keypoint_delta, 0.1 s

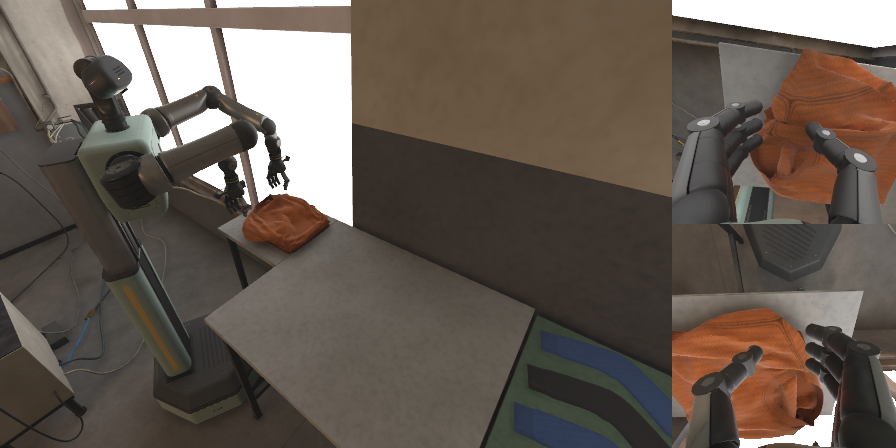R -468 788 1198, 0 100 -1, -80 0 60, 49, tips 0 -34 145, 23 33 147, 0 33 147, -23 33 147. L -316 792 1429, 1 100 0, 80 -1 -60, 50, tips 0 35 145, 23 -33 146, 0 -33 146, -23 -33 147. Base. Camera 924, -2 59 81, 100 4 0

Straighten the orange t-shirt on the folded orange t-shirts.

R500504499503499498495500503t500500500i500500500m500500500 L501502500496500503503500498t500500500i500500500m500500500r500500500 B500500500
